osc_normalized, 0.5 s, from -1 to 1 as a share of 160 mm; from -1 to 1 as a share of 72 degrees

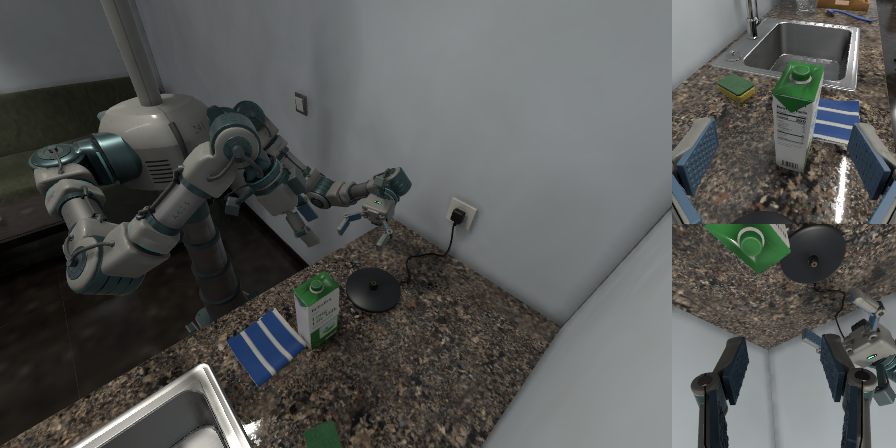R 535 71 353, 24 43 -87, -78 62 9, 58. L 546 205 240, 23 -94 -25, -97 -23 -4, 96. Base. Camera 886 -209 735, -54 54 -64, 69 72 2

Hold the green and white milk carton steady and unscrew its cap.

[0.154, -0.047, -0.377, -0.151, 0.290, -0.570, -0.07, 0.123, -0.299, -0.373, -0.001, 0.023, -0.190, -1.00, 0.000, 0.000, 0.000]
